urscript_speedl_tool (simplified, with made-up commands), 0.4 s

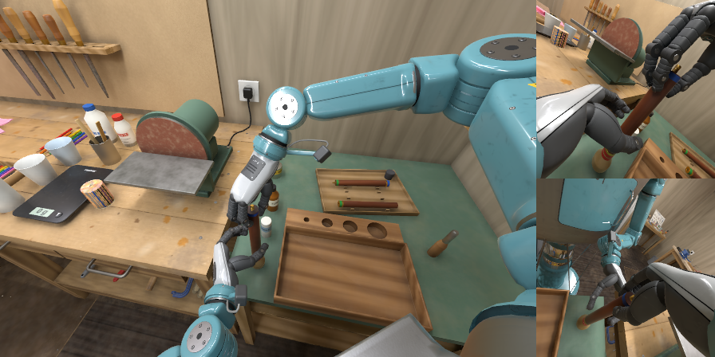R -30 369 269, 0 100 0, -73 0 -69, 18, tips 16 30 124, 22 63 125, 4 63 125. L -36 460 268, 66 28 70, 73 -2 -68, 51, tips 15 -14 124, 21 -79 126, 4 -79 125. Base. Head -22 44. Camera 600, 0 69 72, 100 0 0

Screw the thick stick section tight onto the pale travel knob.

right: speedl(in_tool([0.000, 0.000, 0.000, 0.00, 0.00, 0.00]), a=5)
right: rq_move(248)
right: set_thumb([-0.002, 0.002, 0.000])
right: set_index([-0.001, 0.000, 0.000])
right: set_middle([0.002, 0.000, 0.000])
left: speedl(in_tool([0.089, 0.004, -0.022, -0.14, 0.37, 0.06]), a=5)
left: rq_move(121)
left: set_thumb([0.000, 0.000, 0.000])
left: set_index([0.000, 0.000, 0.000])
left: set_middle([0.000, 0.000, 0.000])
set_base([0.000, 0.000, 0.000])
set_head([0.00, 0.00])
